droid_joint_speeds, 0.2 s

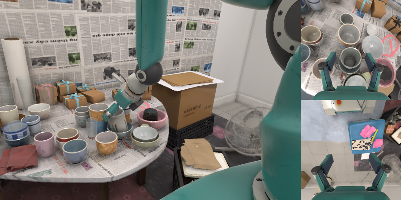R joints -31 41 104 -23 48 48, 439 10 666, 0 0 -100, 0 100 0, 96. L joints 76 41 110 -149 36 3, 137 727 492, -9 66 -74, 92 34 18, 80. Torso joints 291. Camera -156 153 803, 56 73 -38, 80 -59 5

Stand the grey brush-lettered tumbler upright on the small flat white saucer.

[0.00, 0.00, 0.00, 0.00, 0.00, 0.00, 0.00, 0.00, 0.12, -0.09, -0.02, 0.03, 0.03, 0.17, 0.000]
